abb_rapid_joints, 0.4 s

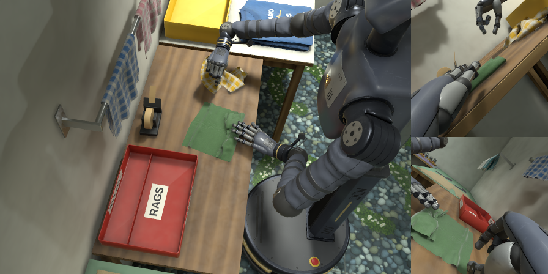R joints 14 41 -17 57 120 -85 -110, 448 -307 865, 10 58 -81, 15 80 59, 10, tips 15 28 124, 15 64 125, 6 44 74, -10 40 66, -22 39 60. L joints 24 9 -116 79 -58 -71 115, 292 -101 754, 49 -27 -83, -73 39 -56, 30, tips 56 -104 75, 27 -144 97, 4 -154 102, -17 -144 98, -39 -121 88. Torso joints 825. Base. Camera 427 765 2099, 3 -54 -84, -99 -10 3
T_ROB_R: MoveAbsJ [14.3,40.9,-16.6,56.8,120.1,-84.9,-109.8], vmax, fine, tool0;
T_ROB_R: g_MoveTo 10.4;
T_ROB_R: Set_thumb [15.1,28.4,124.5];
T_ROB_R: Set_index [15.2,64.1,125.2];
T_ROB_R: Set_middle [6.3,43.5,74.4];
T_ROB_R: Set_ring [-9.9,40.1,66.2];
T_ROB_R: Set_little [-21.6,39.0,59.9];
T_ROB_L: MoveAbsJ [24.2,9.0,-116.0,78.6,-57.8,-71.4,115.0], vmax, fine, tool0;
T_ROB_L: g_MoveTo 30.1;
T_ROB_L: Set_thumb [55.9,-103.5,74.8];
T_ROB_L: Set_index [27.1,-143.7,97.0];
T_ROB_L: Set_middle [4.4,-153.5,101.7];
T_ROB_L: Set_ring [-17.4,-144.3,97.7];
T_ROB_L: Set_little [-39.4,-120.6,88.3];
Set_torso [825.0];
Set_base [0.0,0.0,0.0];

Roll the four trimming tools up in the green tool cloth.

T_ROB_R: g_MoveTo 10.3;
T_ROB_R: Set_thumb [15.0,28.7,124.4];
T_ROB_R: Set_index [15.6,64.4,125.6];
T_ROB_R: Set_middle [6.3,43.4,74.4];
T_ROB_R: Set_ring [-9.9,40.1,66.3];
T_ROB_R: Set_little [-21.4,39.0,60.0];
T_ROB_L: MoveAbsJ [24.5,8.1,-115.4,75.8,-57.7,-69.6,116.4], vmax, fine, tool0;
T_ROB_L: g_MoveTo 30.3;
T_ROB_L: Set_thumb [56.5,-103.1,74.8];
T_ROB_L: Set_index [27.2,-143.7,96.9];
T_ROB_L: Set_middle [4.5,-153.6,101.7];
T_ROB_L: Set_ring [-17.3,-144.2,97.8];
T_ROB_L: Set_little [-39.2,-122.8,85.5];
